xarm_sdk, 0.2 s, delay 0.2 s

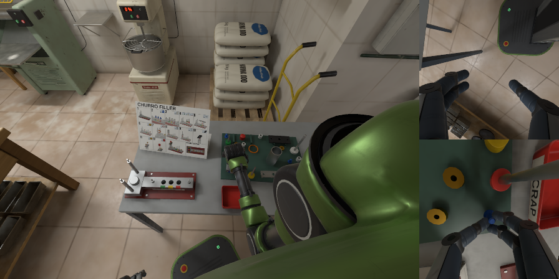R 425 -332 862, -12 7 -99, -85 51 14, 0, tips 0 -7 144, 12 14 147, -12 2 144. L 138 216 898, 27 -2 -96, -96 7 -27, 70, tips 0 44 145, 12 -43 147, -12 -43 147. Base. Head -28 54. Camera 95 -34 1736, 51 -27 -81, -47 -88 0
right.set_servo_cartesian([424.5, -332.5, 862.2, 172.2, -0.2, -121.1])
right.set_gripper_position(0)
right.move_thumb(0.0, -7.4, 144.1)
right.move_index(11.5, 13.5, 146.9)
right.move_middle(-11.5, 2.3, 144.2)
left.set_servo_cartesian([138.3, 215.9, 897.7, -164.2, 0.0, -94.4])
left.set_gripper_position(470)
left.move_thumb(0.0, 43.9, 145.3)
left.move_index(11.5, -42.9, 146.5)
left.move_middle(-11.5, -42.9, 146.5)
base.move(0.0, 0.0, 0.0)
head.move(-27.9, 54.4)

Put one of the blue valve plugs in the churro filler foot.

right.set_servo_cartesian([445.1, -277.0, 887.8, 170.9, -0.7, -119.8])
right.move_thumb(0.0, -0.2, 141.0)
right.move_index(11.5, 2.7, 142.9)
right.move_middle(-11.5, 0.3, 143.4)
left.set_servo_cartesian([138.3, 215.8, 897.7, -164.2, 0.0, -94.4])
left.set_gripper_position(474)
left.move_thumb(0.0, 43.7, 145.3)
left.move_index(11.5, -43.3, 146.5)
left.move_middle(-11.5, -43.3, 146.5)
base.move(0.0, 0.1, 0.0)
